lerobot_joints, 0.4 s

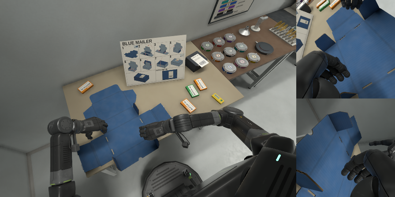R joints 45 25 -64 124 36 -68 -23, 378 44 108, 51 4 -86, -6 100 1, 56, tips 15 3 124, 21 75 125, 4 74 125, -12 75 122, -27 86 110. L joints 49 46 -34 81 89 -91 -65, 486 287 107, -2 4 -100, -6 100 4, 55, tips 15 -5 125, 21 -74 125, 4 -75 125, -12 -76 122, -27 -93 108. Torso joints 279. Base. Camera 156 176 885, 45 -24 -86, -45 -89 1
{"right_j1.pos": 44.8, "right_j2.pos": 25.2, "right_j3.pos": -63.8, "right_j4.pos": 123.9, "right_j5.pos": 36.2, "right_j6.pos": -68.0, "right_j7.pos": -23.1, "right_grip.pos": 59, "right_thumb_x.pos": 15.0, "right_thumb_y.pos": 3.3, "right_thumb_z.pos": 124.4, "right_index_x.pos": 21.2, "right_index_y.pos": 75.0, "right_index_z.pos": 125.5, "right_middle_x.pos": 3.8, "right_middle_y.pos": 73.9, "right_middle_z.pos": 125.1, "right_ring_x.pos": -12.4, "right_ring_y.pos": 74.6, "right_ring_z.pos": 121.7, "right_little_x.pos": -27.2, "right_little_y.pos": 85.8, "right_little_z.pos": 109.5, "left_j1.pos": 49.2, "left_j2.pos": 45.5, "left_j3.pos": -34.1, "left_j4.pos": 80.7, "left_j5.pos": 89.3, "left_j6.pos": -91.2, "left_j7.pos": -65.5, "left_grip.pos": 57, "left_thumb_x.pos": 14.8, "left_thumb_y.pos": -4.6, "left_thumb_z.pos": 124.7, "left_index_x.pos": 20.7, "left_index_y.pos": -74.3, "left_index_z.pos": 125.5, "left_middle_x.pos": 4.2, "left_middle_y.pos": -74.8, "left_middle_z.pos": 125.3, "left_ring_x.pos": -12.5, "left_ring_y.pos": -75.7, "left_ring_z.pos": 121.7, "left_little_x.pos": -27.4, "left_little_y.pos": -92.9, "left_little_z.pos": 107.8, "t1.pos": 278.8, "forward.pos": 0.0, "left.pos": 0.0, "turn_left.pos": 0.0}

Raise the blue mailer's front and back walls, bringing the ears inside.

{"right_j1.pos": 37.7, "right_j2.pos": 29.5, "right_j3.pos": -68.0, "right_j4.pos": 130.9, "right_j5.pos": 18.0, "right_j6.pos": -63.5, "right_j7.pos": -23.6, "right_grip.pos": 45, "right_thumb_x.pos": 14.9, "right_thumb_y.pos": 11.6, "right_thumb_z.pos": 124.4, "right_index_x.pos": 21.2, "right_index_y.pos": 72.0, "right_index_z.pos": 125.5, "right_middle_x.pos": 3.8, "right_middle_y.pos": 72.7, "right_middle_z.pos": 125.1, "right_ring_x.pos": -12.5, "right_ring_y.pos": 72.9, "right_ring_z.pos": 121.7, "right_little_x.pos": -27.3, "right_little_y.pos": 74.6, "right_little_z.pos": 109.3, "left_j1.pos": 58.5, "left_j2.pos": 35.9, "left_j3.pos": -37.5, "left_j4.pos": 59.6, "left_j5.pos": 88.0, "left_j6.pos": -96.0, "left_j7.pos": -71.4, "left_grip.pos": 40, "left_thumb_x.pos": 14.8, "left_thumb_y.pos": -20.4, "left_thumb_z.pos": 124.8, "left_index_x.pos": 20.7, "left_index_y.pos": -72.6, "left_index_z.pos": 125.5, "left_middle_x.pos": 4.2, "left_middle_y.pos": -72.0, "left_middle_z.pos": 125.4, "left_ring_x.pos": -12.5, "left_ring_y.pos": -72.7, "left_ring_z.pos": 121.7, "left_little_x.pos": -27.4, "left_little_y.pos": -75.4, "left_little_z.pos": 109.4, "t1.pos": 278.7, "forward.pos": 0.0, "left.pos": 0.0, "turn_left.pos": 0.0}
